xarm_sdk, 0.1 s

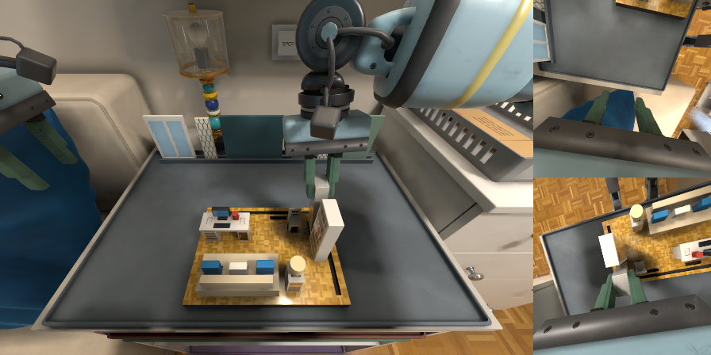R 438 -89 147, -27 -9 -96, 0 100 -9, 21. L 435 321 197, 1 -1 -100, -100 5 -1, 45. Base. Head 0 45. Camera 223 0 390, 71 0 -71, 0 -100 0
right.set_servo_cartesian([437.8, -89.0, 147.3, -174.7, -15.4, 178.8])
right.set_gripper_position(166)
left.set_servo_cartesian([435.1, 320.8, 196.6, -179.4, -0.3, -93.1])
left.set_gripper_position(348)
base.move(0.0, 0.0, 0.0)
head.move(0.0, 45.1)

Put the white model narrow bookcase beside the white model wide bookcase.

right.set_servo_cartesian([437.8, -89.0, 143.3, -174.7, -15.4, 179.3])
right.set_gripper_position(128)
